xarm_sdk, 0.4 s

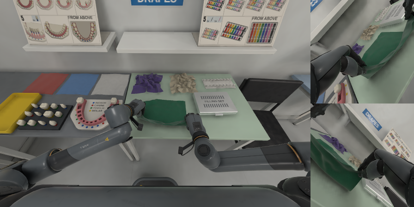R 429 -172 886, 59 -6 -81, 81 9 58, 0, tips 15 39 124, 24 52 125, 6 49 125, -14 43 56. L 461 78 899, 16 -1 -99, -90 41 -15, 0, tips 15 -39 125, 24 -52 125, 6 -53 126, -14 -43 56. Base. Head 0 52. Camera 125 0 1421, 61 0 -79, 0 -100 0
right.set_servo_cartesian([429.5, -172.3, 885.5, 144.2, 5.9, 92.2])
right.set_gripper_position(0)
right.move_thumb(15.4, 39.4, 124.5)
right.move_index(23.9, 52.3, 125.3)
right.move_middle(5.6, 48.5, 125.2)
right.move_ring(-13.6, 43.3, 56.0)
left.set_servo_cartesian([460.8, 78.3, 898.6, -171.2, 3.4, -113.9])
left.set_gripper_position(0)
left.move_thumb(14.7, -38.8, 124.5)
left.move_index(23.9, -51.7, 125.3)
left.move_middle(5.6, -53.0, 125.6)
left.move_ring(-13.6, -43.3, 56.0)
base.move(0.0, 0.0, 0.0)
head.move(0.1, 52.1)

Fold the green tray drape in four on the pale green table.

right.set_servo_cartesian([478.4, -178.9, 901.7, 153.7, 4.1, 92.1])
right.move_thumb(18.7, 60.4, 116.5)
right.move_index(22.9, 40.7, 120.6)
right.move_middle(5.6, 39.2, 120.1)
right.move_ring(-13.4, 43.4, 56.0)
left.set_servo_cartesian([507.9, 74.5, 908.9, -174.8, 2.0, -110.8])
left.move_thumb(19.2, -59.0, 116.8)
left.move_index(22.9, -40.1, 121.3)
left.move_middle(5.6, -43.4, 120.6)
left.move_ring(-13.4, -43.4, 56.0)
